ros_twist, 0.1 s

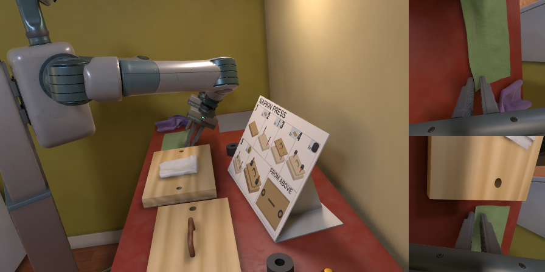R 518 36 23, -47 28 -84, -72 43 55, 14. L 638 230 22, -47 28 -84, -72 43 55, 14. Base. Camera -73 -1126 565, 47 80 -36, 83 -54 -14

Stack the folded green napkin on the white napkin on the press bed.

right_twist: {linear: {x: 0.058, y: -0.037, z: 0.001}, angular: {x: -0.18, y: -0.25, z: 0.00}}
right_gripper: {position: 0.014}
left_twist: {linear: {x: 0.052, y: -0.029, z: -0.002}, angular: {x: -0.11, y: -0.21, z: 0.00}}
left_gripper: {position: 0.014}
cmd_vel: {linear: {x: 0.000, y: 0.000}, angular: {z: 0.00}}
